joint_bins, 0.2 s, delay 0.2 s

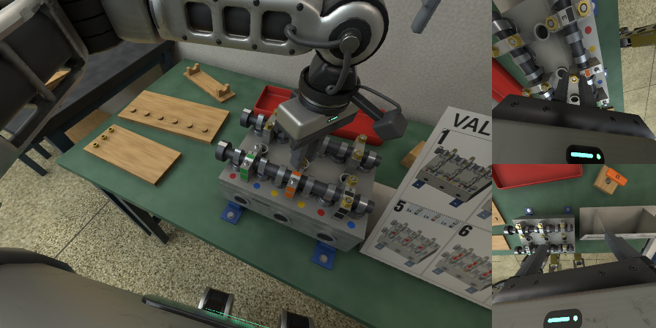R joints 128 33 -109 82 -60 98 -134, 468 -178 358, 0 0 -100, 0 -100 0, 110. L joints 94 13 -91 103 -86 90 135, 366 -18 174, 0 0 -100, -71 70 0, 20. Torso joints 390. Base. Head 14 53. Camera 111 18 474, 58 15 -80, 25 -97 0

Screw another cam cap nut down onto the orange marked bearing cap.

128 128 128 128 128 128 128 255 128 128 128 128 128 128 128 20 128 128 128 128 128 128
